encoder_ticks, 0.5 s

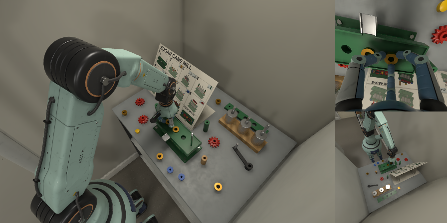R joints -17 29 110 -4 37 -51, 439 130 943, -1 -2 -100, 33 94 -2, 28, tips 0 -22 145, 19 11 146, -19 11 145. Torso joints 311. Base. Camera 193 -245 1659, 32 48 -82, 77 -63 -7
1858,2372,3304,2005,2471,1470,28,0,-22,145,19,11,146,-19,11,145,311,0,0,2048

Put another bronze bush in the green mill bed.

1858,2372,3304,2005,2471,1470,40,0,-28,146,25,14,147,-24,14,146,311,0,0,2048
